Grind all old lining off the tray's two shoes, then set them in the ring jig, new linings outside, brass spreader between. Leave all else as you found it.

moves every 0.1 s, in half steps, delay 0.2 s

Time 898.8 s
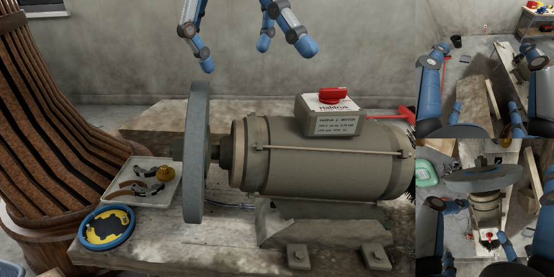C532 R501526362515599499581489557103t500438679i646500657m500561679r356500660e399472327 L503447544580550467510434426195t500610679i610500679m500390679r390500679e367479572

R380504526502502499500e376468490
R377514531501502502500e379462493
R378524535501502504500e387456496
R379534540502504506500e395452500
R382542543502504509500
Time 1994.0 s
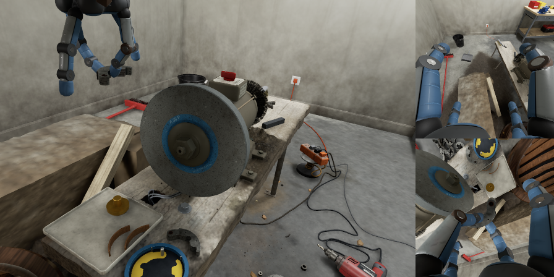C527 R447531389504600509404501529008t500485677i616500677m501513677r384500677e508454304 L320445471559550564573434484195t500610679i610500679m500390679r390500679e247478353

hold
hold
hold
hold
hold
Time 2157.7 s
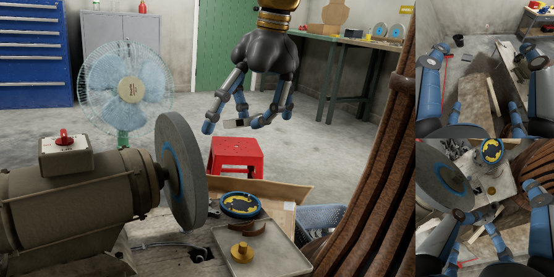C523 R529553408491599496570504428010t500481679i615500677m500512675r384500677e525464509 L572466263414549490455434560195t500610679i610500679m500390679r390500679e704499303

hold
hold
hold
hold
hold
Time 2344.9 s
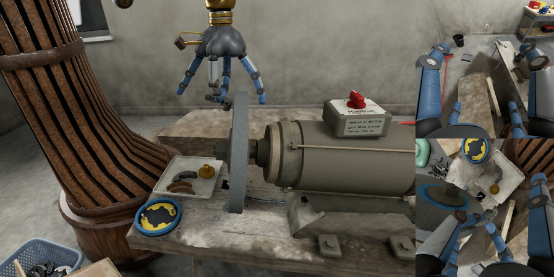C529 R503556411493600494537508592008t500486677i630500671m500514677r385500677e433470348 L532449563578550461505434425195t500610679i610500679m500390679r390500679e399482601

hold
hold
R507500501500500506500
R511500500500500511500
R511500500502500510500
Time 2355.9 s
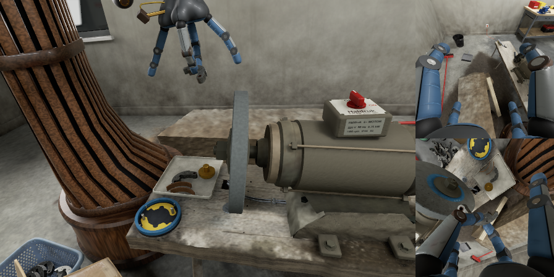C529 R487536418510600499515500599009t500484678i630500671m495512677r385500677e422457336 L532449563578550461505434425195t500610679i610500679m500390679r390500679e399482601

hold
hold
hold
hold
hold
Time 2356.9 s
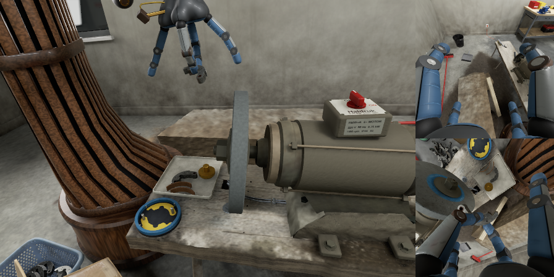C529 R487536418510600499515500599009t500484678i630500671m495512677r385500677e422457336 L532449563578550461505434425195t500610679i610500679m500390679r390500679e399482601

hold
hold
hold
hold
hold
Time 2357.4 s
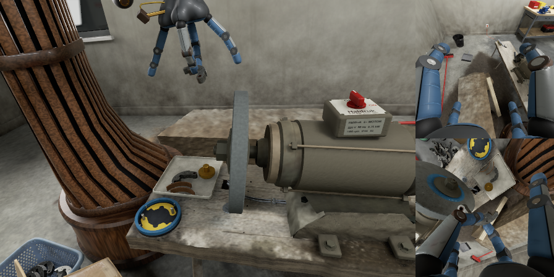C529 R487536418510600499515500599009t500484678i630500671m495512677r385500677e422457336 L532449563578550461505434425195t500610679i610500679m500390679r390500679e399482601

hold
hold
hold
hold
hold
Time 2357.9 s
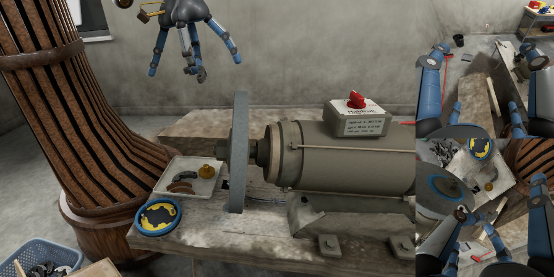C529 R487536418510600499515500599009t500484678i630500671m495512677r385500677e422457336 L532449563578550461505434425195t500610679i610500679m500390679r390500679e399482601

hold
hold
hold
hold
hold
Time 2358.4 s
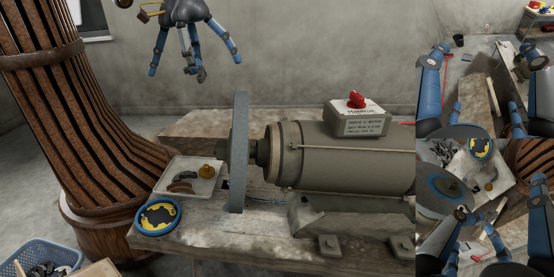C529 R487536418510600499515500599009t500484678i630500671m495512677r385500677e422457336 L532449563578550461505434425195t500610679i610500679m500390679r390500679e399482601

hold
hold
hold
hold
hold
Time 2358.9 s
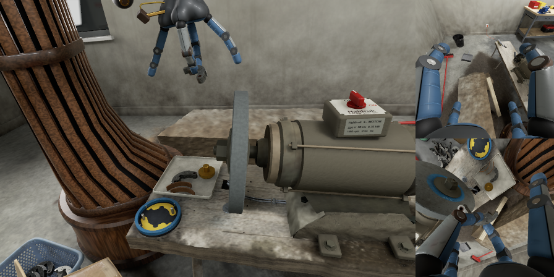C529 R487536418510600499515500599009t500484678i630500671m495512677r385500677e422457336 L532449563578550461505434425195t500610679i610500679m500390679r390500679e399482601

Rt501520487m502486492
hold
hold
hold
hold
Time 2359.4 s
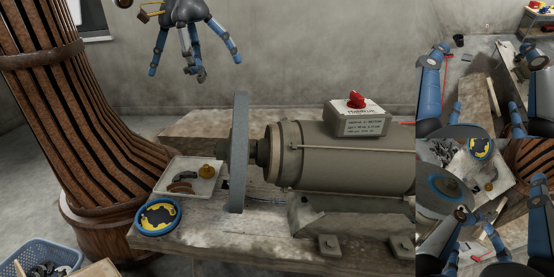C529 R487536418510600499515500599008t500484678i630500671m495512677r385500677e422457336 L532449563578550461505434425195t500610679i610500679m500390679r390500679e399482601

hold
hold
hold
hold
hold
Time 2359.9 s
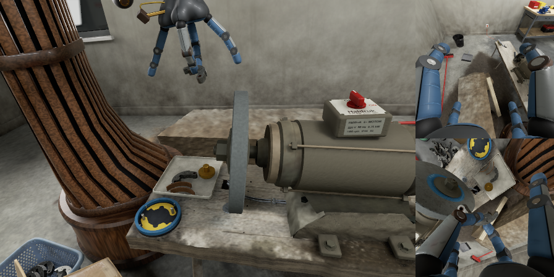C529 R487536418510600499515500599008t500484678i630500671m495512677r385500677e422457336 L532449563578550461505434425195t500610679i610500679m500390679r390500679e399482601

hold
hold
hold
hold
hold
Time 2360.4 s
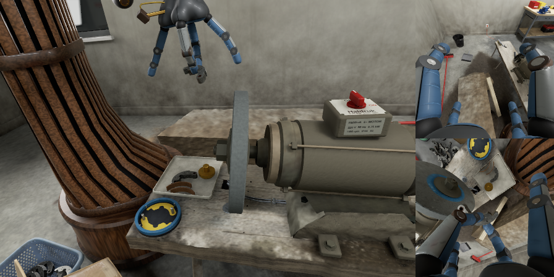C529 R487536418510600499515500599008t500484678i630500671m495512677r385500677e422457336 L532449563578550461505434425195t500610679i610500679m500390679r390500679e399482601

hold
hold
hold
hold
hold
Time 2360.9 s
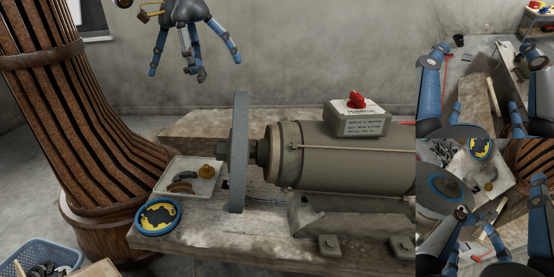C529 R487536418510600499515500599008t500484678i630500671m495512677r385500677e422457336 L532449563578550461505434425195t500610679i610500679m500390679r390500679e399482601

hold
hold
hold
hold
hold
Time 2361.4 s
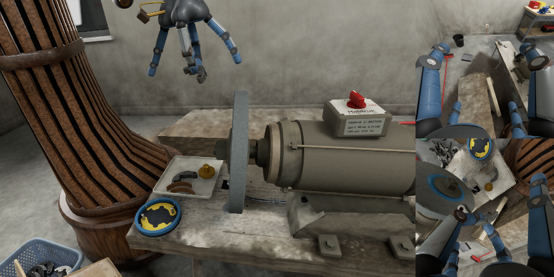C529 R487536418510600499515500599008t500484678i630500671m495512677r385500677e422457336 L532449563578550461505434425195t500610679i610500679m500390679r390500679e399482601

hold
hold
Rt501520487
hold
hold
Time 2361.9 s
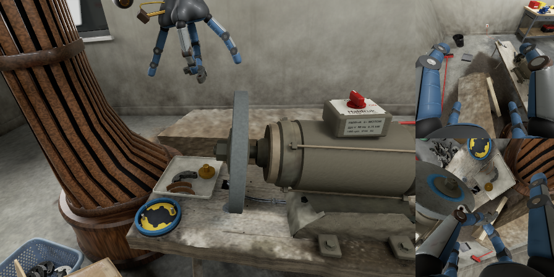C529 R487536418510600499515500599008t500484678i630500671m495512677r385500677e422457336 L532449563578550461505434425195t500610679i610500679m500390679r390500679e399482601

hold
hold
R546494484496504516500
R590486465492510531500
R608484455492510537500e606508523
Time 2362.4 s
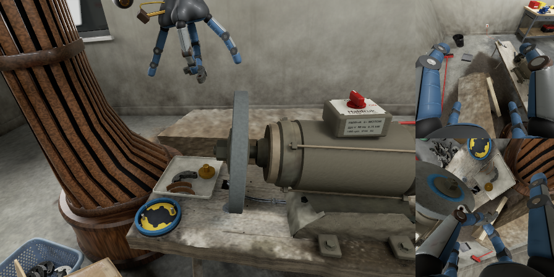C529 R490535416505600497516502599008t500484678i630500671m495513677r385500677e426458337 L531449563578550461504434425195t500610679i610500679m500390679r390500679e399482601

R608488446495508534500t501520487e601490514
R601494437499504524500
R588502430503498511500
R580506427507496504500t501520487m501486492
R578508425509496503500
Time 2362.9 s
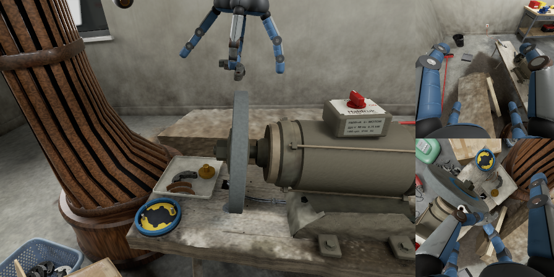C529 R516533400478597496519508598008t500484678i630500671m495513677r385500677e451457341 L532449562577550461505434425195t500610679i610500679m500390679r390500679e399482601

R580510424507496501500
R581512425507496501500
R569518438506498503500e527492504
R548526457503498500500e512516517
R527532478e500524520
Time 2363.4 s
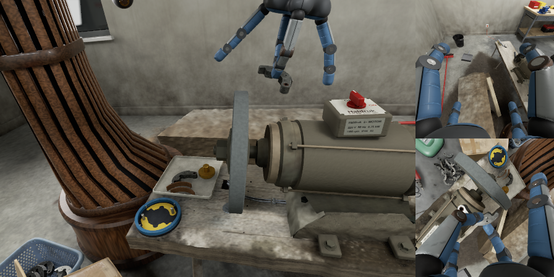C529 R537536381474596504516500599008t500484678i630500671m494513677r385500677e461451341 L532449563578550461505434425195t500610679i610500679m500390679r390500679e399482601

R514532497499500499500e499518516
R514524508
R523512511
R528502508
R531500502
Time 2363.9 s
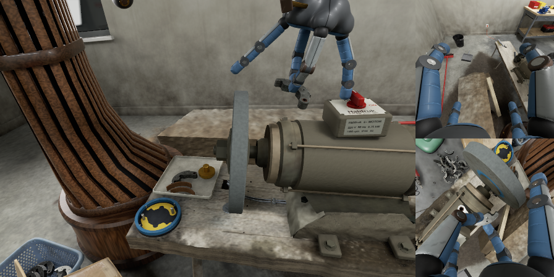C529 R543542379474596505516500599008t500484678i630500671m494513677r388499678e465455346 L532449563578550461505434425195t500610679i610500679m500390679r390500679e398482601

R532502495
R532502487
R527500484
R517494486
R507480487
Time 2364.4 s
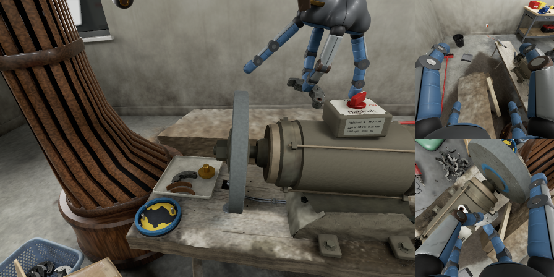C529 R550542377474596505515500599008t500484678i630500671m494513677r391502679e471453348 L532449563578550461505434425195t500610679i610500679m500390679r390500679e399482601

R503462489t501520487m503486492
R495468476
R485488452
R484502454
R491502477
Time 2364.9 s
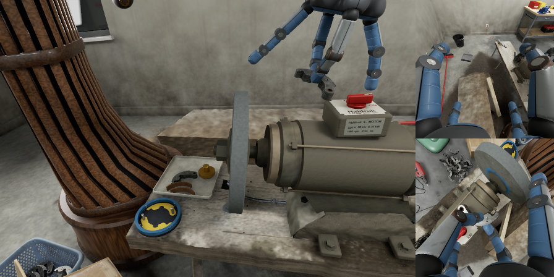C529 R549536368474597504516500599008t500485678i630500671m495513677r385500677e469449343 L532449563578550461505434425195t500610679i610500679m500390679r390500679e398482601

hold
hold
hold
R501502501
hold
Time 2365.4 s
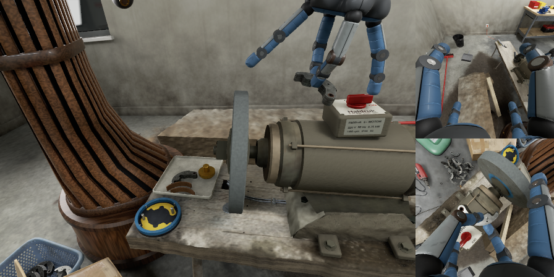C529 R548536366474597504516500599008t500485678i630500671m495513677r385500677e467449342 L532449563578550461505434425195t500610679i610500679m500390679r390500679e398482601

hold
hold
hold
hold
hold
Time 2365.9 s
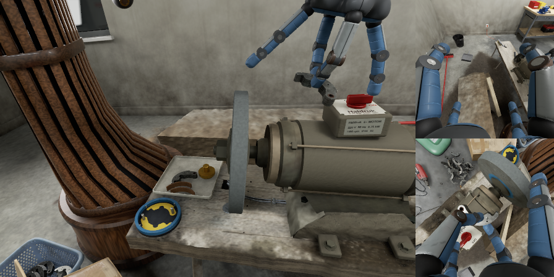C529 R548536366474597504516500599008t500485678i630500671m495513677r385500677e467449342 L532449563578550461505434425195t500610679i610500679m500390679r390500679e398482601

R501502501
R501518501
R501532504
R507530510
R511518514
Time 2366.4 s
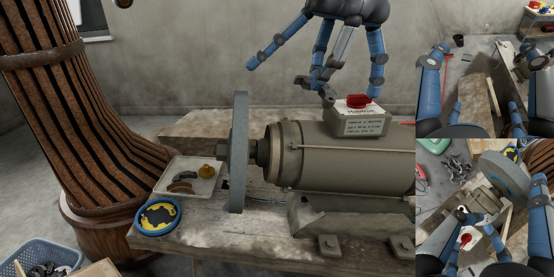C529 R548539366474596504516500599008t500485678i630500671m495513677r385500677e468450343 L532449563578550461505434425195t500610679i610500679m500390679r390500679e398482601

R514508520
R514502522
R510500530
R506500534
R500502537
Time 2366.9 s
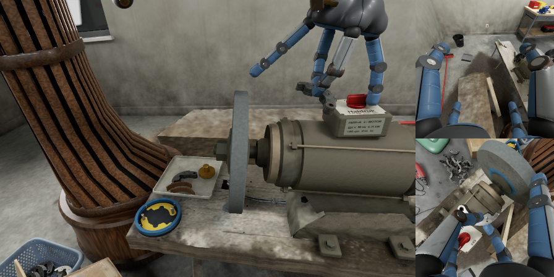C529 R551542371474597504518501598008t500485678i630500671m495513677r387491677e471451346 L532449562577550461504434425195t500610679i610500679m500390679r390500679e399482601

R496500538
R492496534
R490490524
R496472510
R503454500
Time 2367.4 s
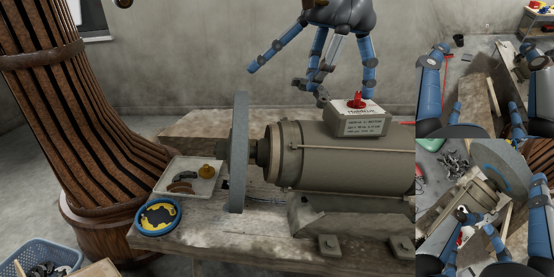C529 R550541377474597504517500599008t500485678i630500671m495513677r384499676e471452347 L532449563578550461505434425195t500610679i610500679m500390679r390500679e398482601

R504466499
R503488500
hold
hold
hold
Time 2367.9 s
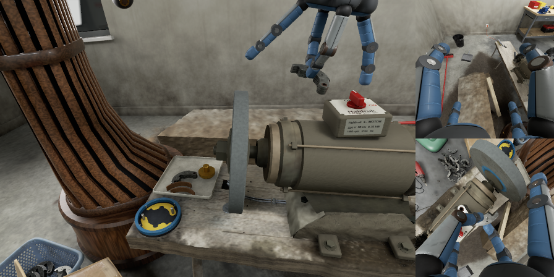C529 R550534377474597504516500599008t500485678i630500671m495513677r385500677e471450345 L532449563578550461505434425195t500610679i610500679m500390679r390500679e398482601

hold
R455498537496500499500
R408496572490502496500e421540487
R387494588489504494500
R389492588490504496500
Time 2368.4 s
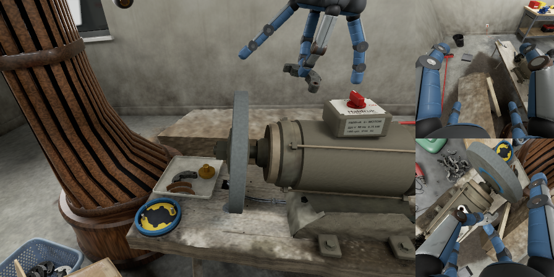C529 R540534384476597501516503599008t500485678i630500671m495513677r385500677e463454344 L532449562577550461505434425195t500610679i610500679m500390679r390500679e398482601

R391494586491504497500
R394500586491506497500
R405516589486508500500
R422536591480510503500
R447562591476512507500t501520487m504485492
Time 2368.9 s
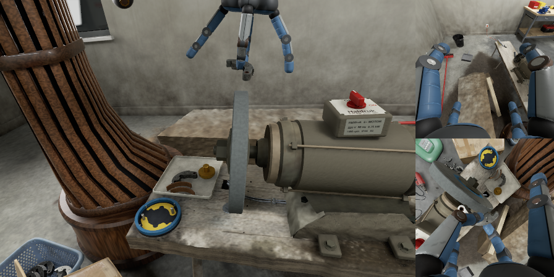C529 R512533406481598492522512597008t500485678i630500671m495513677r385500677e447464346 L532449563578550461505434425195t500610679i610500679m500390679r390500679e399482601

R467574582473514510500
R484552551482508507500
R496518518
hold
hold
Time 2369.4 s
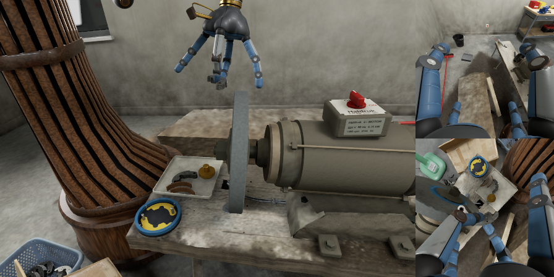C529 R503546422475594477529530591008t500485678i630500671m495513677r385500677e454474361 L532449563577550461505434425195t500610679i610500679m500390679r390500679e399482601

hold
hold
hold
hold
hold
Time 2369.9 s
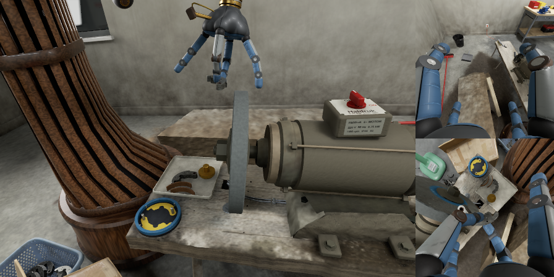C529 R503546421475594478529529591008t500485678i630500671m495513677r385500677e454474360 L532449563578550461505434425195t500610679i610500679m500390679r390500679e399482601

R504520484500498503500
R505538466503496506500
R505542460503494506500
R505536466501494504500
R505528474500498503500
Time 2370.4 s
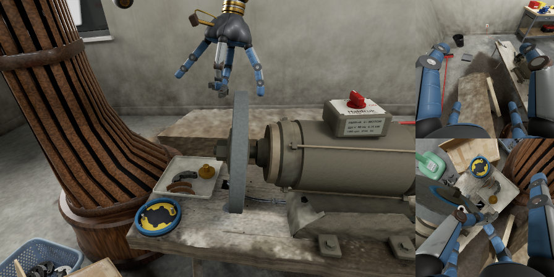C529 R503552415473594479525528593008t500485678i630500671m495513677r385500677e452473358 L532449563578550461505434425195t500610679i610500679m500390679r390500679e399482601

R505520480
R504510490
hold
hold
hold
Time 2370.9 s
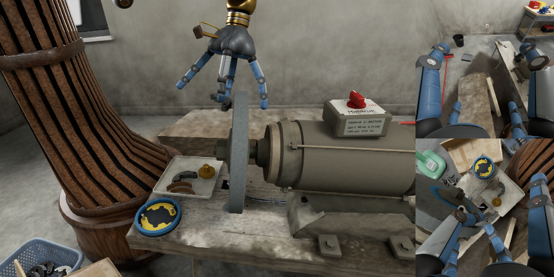C529 R504557411472594479524528593008t500485678i630500671m495513677r385500677e452472356 L532449563578550461505434425195t500610679i610500679m500390679r390500679e399482601

hold
R501502501
hold
hold
Rt501519488m504484491
